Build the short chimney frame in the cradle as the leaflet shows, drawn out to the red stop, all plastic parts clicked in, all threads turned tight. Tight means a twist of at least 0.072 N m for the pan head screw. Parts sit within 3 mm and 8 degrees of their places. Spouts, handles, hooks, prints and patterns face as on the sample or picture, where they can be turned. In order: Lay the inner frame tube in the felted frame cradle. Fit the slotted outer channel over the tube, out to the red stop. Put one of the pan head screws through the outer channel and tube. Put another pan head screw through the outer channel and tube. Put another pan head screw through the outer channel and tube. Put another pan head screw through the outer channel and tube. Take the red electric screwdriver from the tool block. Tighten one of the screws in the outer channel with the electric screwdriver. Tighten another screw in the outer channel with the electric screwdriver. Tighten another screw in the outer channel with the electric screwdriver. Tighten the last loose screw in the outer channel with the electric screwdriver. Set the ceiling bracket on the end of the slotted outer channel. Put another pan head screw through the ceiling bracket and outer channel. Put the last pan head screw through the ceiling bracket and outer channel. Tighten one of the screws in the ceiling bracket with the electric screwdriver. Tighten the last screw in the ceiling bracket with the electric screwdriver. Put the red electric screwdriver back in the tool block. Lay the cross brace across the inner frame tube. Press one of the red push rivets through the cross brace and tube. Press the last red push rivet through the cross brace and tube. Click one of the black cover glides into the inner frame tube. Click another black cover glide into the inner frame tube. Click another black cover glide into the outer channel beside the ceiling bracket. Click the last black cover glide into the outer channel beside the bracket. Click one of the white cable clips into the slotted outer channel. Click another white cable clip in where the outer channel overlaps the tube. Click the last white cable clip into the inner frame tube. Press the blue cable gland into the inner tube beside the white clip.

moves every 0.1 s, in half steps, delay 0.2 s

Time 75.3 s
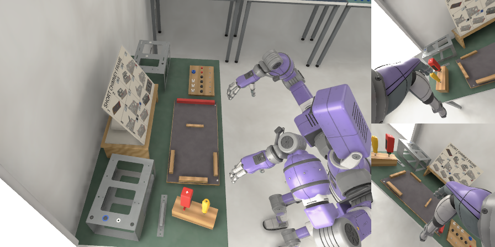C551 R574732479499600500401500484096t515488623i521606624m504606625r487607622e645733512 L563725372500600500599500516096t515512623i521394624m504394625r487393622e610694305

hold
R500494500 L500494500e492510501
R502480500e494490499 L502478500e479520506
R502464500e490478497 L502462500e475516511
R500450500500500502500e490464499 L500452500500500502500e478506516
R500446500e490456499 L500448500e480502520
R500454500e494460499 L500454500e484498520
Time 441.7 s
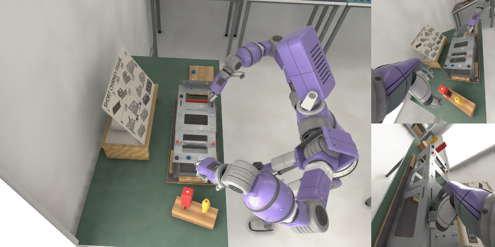C551 R541763505464593512457495410011t518528606i518564609m507544565r490542557e628718561 L525703354500600500564500423060t515491624i524416625m506416625r490460566e595699321

Ri499501500m500500505r500499505
Rm500500503
Rr500499502
hold
Rr500500501
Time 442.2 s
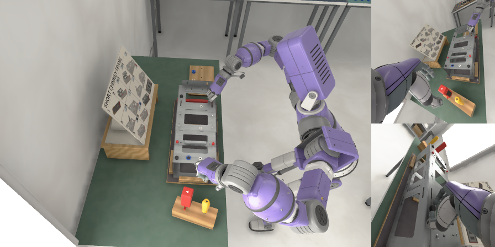C551 R541763505464593512457495410011t518528606i517566608m507543573r490540565e628718561 L525703354500600500564500423060t515491624i524416625m506416625r490460566e595699321

R500496500499500494500m500500501
R498490500496500484500
R496486498492500477500
R493484493489500469500
R491488487489500467500
R490494483489500467500
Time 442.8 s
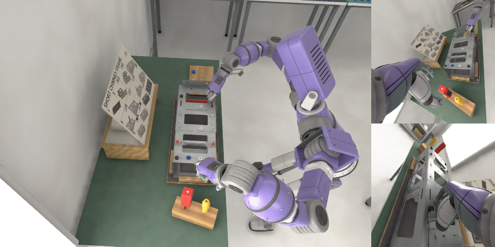C551 R541761504477597508457497410011t518528606i517566608m507543574r490540566e622720560 L525703354500600500564500423060t515491624i524416625m506416625r490460566e595699321

R492502485491500475500
R495508490496498484500e473502491
R498514496499500492500
R500518498
R500522500500500500500
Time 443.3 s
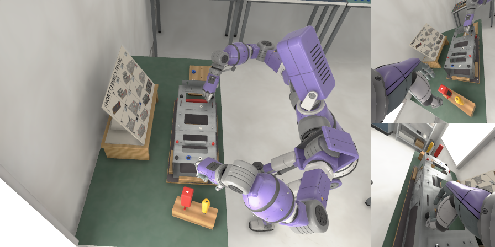C551 R540761501500600501457501410011t518528606i517566608m507543574r490540566e612723557 L525703354500600500564500423060t515491624i524416625m506416625r490460566e595699321

R500530500t500499501
R500532498
Rt500498504
Rt500497506
hold
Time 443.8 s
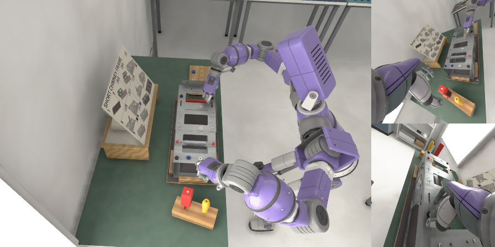C551 R540763501500600501457501410010t517530602i517566608m507543574r490540566e612723557 L525703354500600500564500423060t515491624i524416625m506416625r490460566e595699321

Rt500496507
hold
Rt500495507
R500514496t500495507
R500488498
R498466500t500495506
R500452500496500502500t500497503
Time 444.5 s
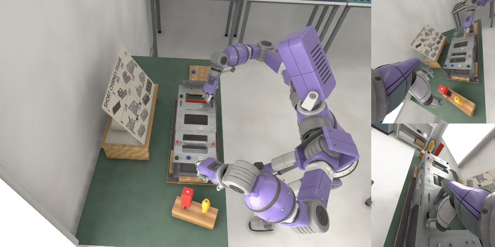C551 R540762500500600502457502410011t517528606i517566608m507543574r490540566e611723556 L525703353500600500564500423060t515491624i524416625m506416625r490460566e595699321

R502456500t500502498
R500466500t500504496
R498478498
hold
hold
